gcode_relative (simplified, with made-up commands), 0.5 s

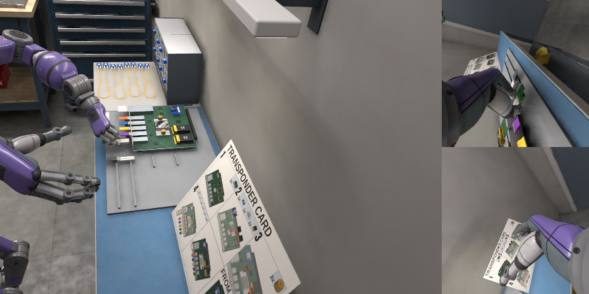R 421 -356 414, 86 43 -27, 35 -89 -30, 96, tips 15 -12 123, 21 106 124, 4 106 125, -13 107 122. L 486 169 41, 65 -1 -76, 1 100 0, 6, tips 15 -32 124, 16 -60 125, 7 -45 62, -10 -43 56. Base. Camera 487 -845 815, 28 74 -61, 96 -27 11

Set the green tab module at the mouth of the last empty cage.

T2 G91 G1 X9.9 Y0.5 Z0.7 A0.3 B0.7 C0.0 S0.0
